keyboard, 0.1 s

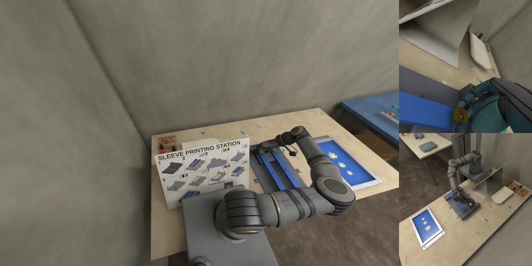R 373 680 419, 0 100 -1, -96 0 27, 16, tips 10 24 104, 20 53 105, 2 52 105. Base. Camera 737, 0 77 64, 100 0 0

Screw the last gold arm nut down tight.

> e3 x15
